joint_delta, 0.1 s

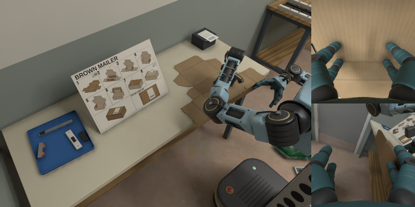R joints -29 27 8 126 109 -80 -14, 283 -107 856, 1 99 -12, 93 3 37, 110, tips 19 -63 131, 19 63 131, -19 57 133, -19 -64 131. L joints 58 6 -62 85 49 -105 -27, 473 -22 819, 10 0 -100, 2 100 0, 81, tips 18 49 131, 19 -48 131, -19 -49 131, -19 48 131. Torso joints 611. Base. Camera -35 801 1720, 53 -38 -75, -60 -80 -2

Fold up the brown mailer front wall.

R602520464448479509540501t500500500i500500500m500513496r500500500 L495503495503494508500501t500500500i500499500m500500500r500501500 B500500500
